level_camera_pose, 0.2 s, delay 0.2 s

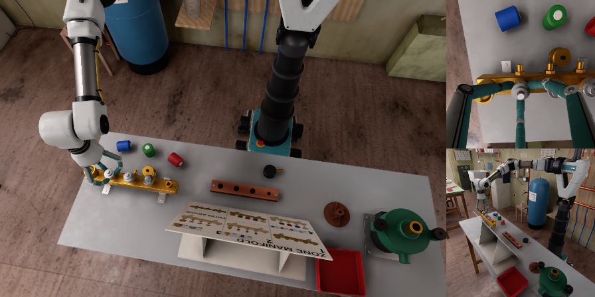R -387 854 338, 1 100 -1, 75 -1 -67, 27, tips 0 -19 199, 17 10 199, -17 10 200. Base. Camera 947, -1 89 45, 100 2 0
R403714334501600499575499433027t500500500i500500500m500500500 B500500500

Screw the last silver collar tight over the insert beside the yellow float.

R403713335500600499482499402012t500519494i478487491m523487491
